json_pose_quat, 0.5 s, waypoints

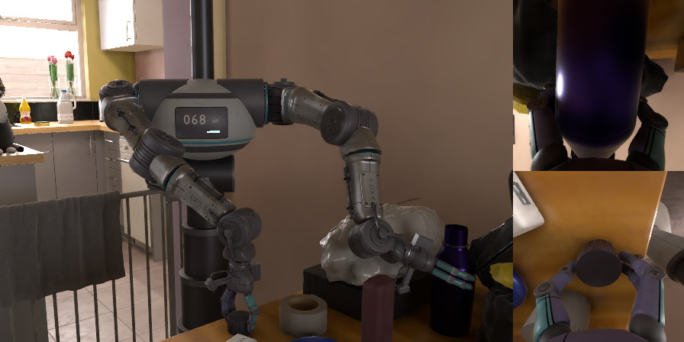R 334 72 768, 0 0 -100, -80 -60 0, 44, tips 0 -28 96, 8 27 97, -8 27 97. L 358 452 855, -2 92 -40, -100 -3 0, 63, tips 0 36 96, 8 -38 97, -8 -38 97. Camera 1144 46 1174, -98 7 -16, 7 100 0
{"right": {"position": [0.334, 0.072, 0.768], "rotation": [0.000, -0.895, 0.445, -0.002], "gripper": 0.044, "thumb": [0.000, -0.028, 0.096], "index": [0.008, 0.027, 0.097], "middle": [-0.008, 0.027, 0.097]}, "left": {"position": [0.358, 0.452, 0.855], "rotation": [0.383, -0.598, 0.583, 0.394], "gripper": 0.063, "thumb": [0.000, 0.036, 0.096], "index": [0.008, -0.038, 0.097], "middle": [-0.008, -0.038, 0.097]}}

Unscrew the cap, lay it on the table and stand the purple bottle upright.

{"right": {"position": [0.329, 0.067, 0.803], "rotation": [0.004, -0.895, 0.445, 0.000], "gripper": 0.069, "thumb": [0.000, -0.040, 0.096], "index": [0.008, 0.040, 0.097], "middle": [-0.008, 0.039, 0.097]}, "left": {"position": [0.357, 0.442, 0.895], "rotation": [0.384, -0.598, 0.582, 0.394], "gripper": 0.068, "thumb": [0.000, 0.039, 0.096], "index": [0.008, -0.042, 0.097], "middle": [-0.008, -0.041, 0.097]}}
